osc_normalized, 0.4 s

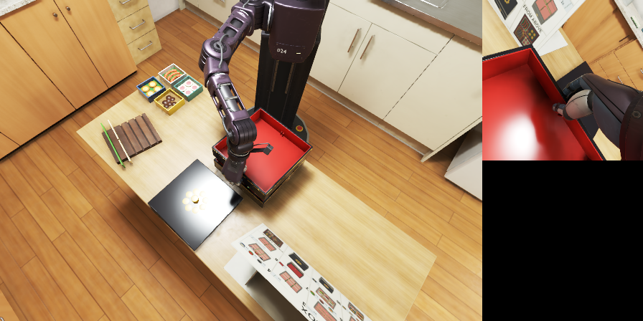R 639 -95 116, -31 10 -95, 91 -25 -32, 1, tips 18 35 104, 18 51 104, 3 47 104, -10 44 101, -23 46 91. Base. Camera 976 -43 879, -46 -7 -89, -18 98 2

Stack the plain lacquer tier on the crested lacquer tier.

[-0.009, 0.002, -0.056, 0.005, 0.008, 0.015, 1.00, 0.000, 0.000, 0.000, 0.000, 0.000, 0.000, 0.000, 0.000, 0.000, 0.000, 0.000, 0.000, 0.000, 0.000, 0.000, 0.000, 0.000, 0.000]
